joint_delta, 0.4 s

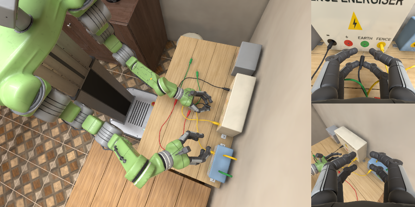R joints 13 6 63 67 84 -119 94, 641 -147 1152, 58 58 -57, 71 -71 0, 31, tips 18 -24 147, 18 24 146, -18 24 146, -18 -24 146. L joints -24 -25 52 76 -16 -55 139, 618 63 928, 89 2 -46, 2 -100 1, 26, tips 18 21 146, 18 -21 146, -18 -16 146, -18 6 142. Torso joints 712. Base. Camera 629 -198 1847, -28 20 -94, 92 34 -20

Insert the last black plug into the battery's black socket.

R500500500500499500500501t500499500i500500500m500500500r500500500 L617441535550602519367501i500500500m500517493r500483491 B500500500
